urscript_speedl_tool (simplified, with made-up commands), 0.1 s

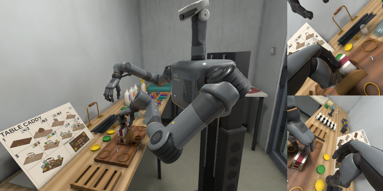R -212 270 931, 0 100 0, -51 0 -86, 50, tips 17 14 124, 27 80 125, 6 81 125, -16 80 121. L -131 410 815, -11 99 2, 90 11 -42, 22, tips 16 -29 123, 26 -69 124, 6 -67 124, -13 -41 61. Base. Camera 545, -2 27 96, 100 6 0

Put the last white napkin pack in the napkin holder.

right: speedl(in_tool([-0.059, -0.016, 0.011, -0.09, 0.00, 0.26]), a=5)
right: rq_move(122)
right: set_thumb([0.000, 0.000, 0.000])
right: set_index([0.000, 0.000, 0.000])
right: set_middle([0.000, 0.000, 0.000])
right: set_ring([0.000, 0.000, 0.000])
left: speedl(in_tool([0.000, -0.003, -0.043, 0.00, 0.00, 0.00]), a=5)
left: rq_move(189)
left: set_thumb([0.000, 0.000, 0.000])
left: set_index([0.000, 0.000, 0.000])
left: set_middle([0.000, 0.020, -0.001])
left: set_ring([0.000, 0.000, 0.000])
set_base([0.000, 0.000, 0.00])
